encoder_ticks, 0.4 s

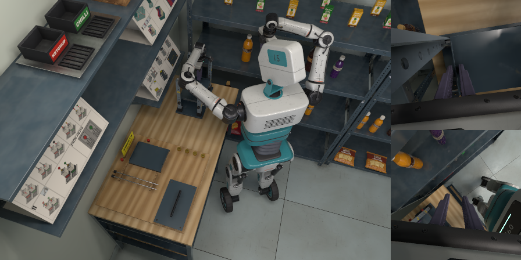R joints 146 16 -96 84 -45 106 149, 354 -59 444, 12 -6 -99, -98 -19 -11, 32. L joints 105 38 -108 74 -76 86 -89, 554 273 131, -2 0 -100, -85 53 2, 16. Torso joints 392. Base. Camera -879 663 1727, 53 -13 -83, -25 -97 -1
3709,2234,955,3000,1533,3256,3741,32,3237,2485,814,2887,1186,3022,1036,16,392,0,0,2048

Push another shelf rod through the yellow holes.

3718,2213,942,2963,1519,3261,3704,32,3294,2475,840,2857,1212,3100,1023,16,391,0,0,2048
